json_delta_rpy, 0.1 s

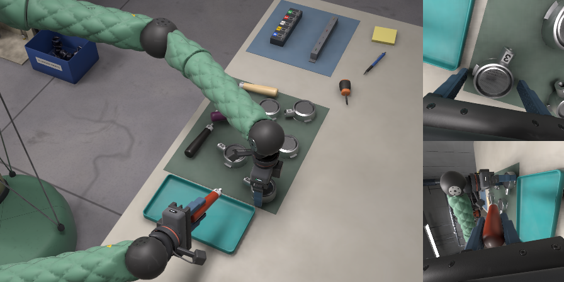R 981 52 169, -1 94 -34, 19 -33 -92, 29. L 1032 275 26, 0 0 -100, -23 97 0, 94. Camera 1434 -529 1291, -37 53 -77, 84 54 -3

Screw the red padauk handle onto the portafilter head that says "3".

{"right": {"grip": 0.00}, "left": {"position": {"x": 0.5, "y": 0.3, "z": -0.2}, "grip": 0.49}}
